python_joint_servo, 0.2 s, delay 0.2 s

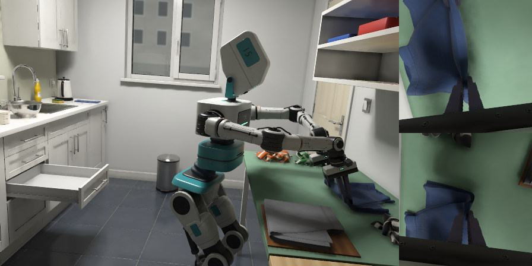R joints 87 13 -91 62 -101 67 -64, 658 -45 834, 34 15 -93, -85 -38 -37, 10. L joints 95 22 -103 86 74 -78 1, 582 123 834, 33 14 -93, -85 -38 -36, 11. Torso joints 284. Base. Camera 602 -1514 1353, -41 89 -20, 90 43 7
right.servo_j([1.519, 0.233, -1.596, 1.074, -1.766, 1.176, -1.109])
right.gripper.move(0.010)
left.servo_j([1.663, 0.385, -1.804, 1.505, 1.292, -1.368, 0.020])
left.gripper.move(0.011)
torso.move(0.284)
base.move(0.000, 0.000, 0.000)

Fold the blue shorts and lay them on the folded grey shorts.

right.servo_j([1.577, 0.398, -1.587, 1.388, -1.845, 1.151, -0.937])
right.gripper.move(0.005)
left.servo_j([1.764, 0.384, -1.817, 1.675, 1.247, -1.450, 0.176])
left.gripper.move(0.005)
torso.move(0.285)
base.move(0.000, 0.000, -0.001)
